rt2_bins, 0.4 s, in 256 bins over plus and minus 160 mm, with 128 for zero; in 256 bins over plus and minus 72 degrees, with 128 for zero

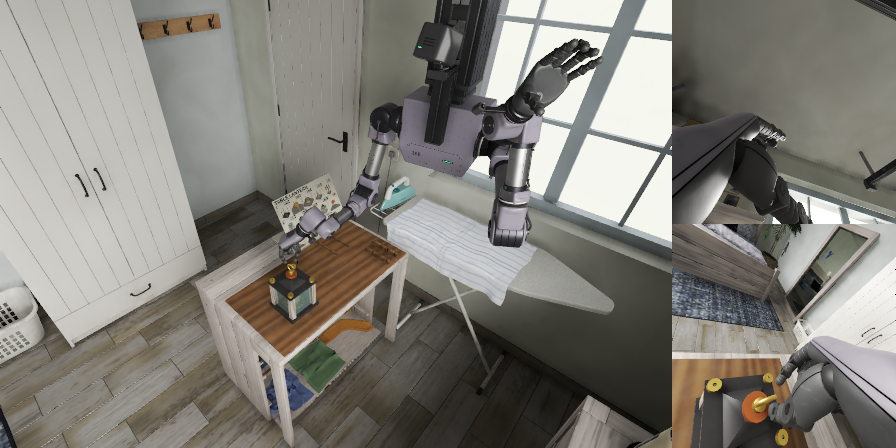R 476 -394 288, 0 0 -100, 62 -79 0, 13, tips 15 27 125, 22 65 126, 5 43 74, -11 40 65, -27 38 60. L 512 331 1127, 86 44 25, 36 -18 -92, 96, tips 15 12 123, 26 -105 124, 5 -106 125, -16 -106 122, -40 -102 103. Base. Camera 1307 370 1322, -67 -43 -61, -55 84 0

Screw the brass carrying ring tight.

0 125 130 143 128 128 128 196 128 122 128 129 135 128 128 128 128 128 128 128 128 128 128 128 128 128 128 128 128 0 128 128 128 128 128 128 128 128 128 128 128 128 128 128 128 128 128 128
